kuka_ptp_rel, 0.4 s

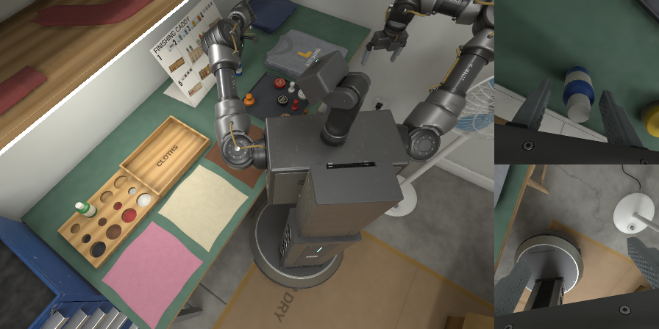R joints -46 144 60 103 -80 33 145, 516 -288 197, 0 0 -100, 10 -100 0, 110. L joints 112 9 -141 54 -63 43 -148, 691 281 61, 0 0 -100, -98 22 0, 54. Torso joints 586. Base. Camera -314 240 958, 46 2 -89, -4 -100 -4

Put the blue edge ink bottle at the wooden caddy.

L: PTP_REL {A1 -1.71, A2 0.50, A3 0.39, A4 0.31, A5 1.28, A6 -1.69, A7 0.75}
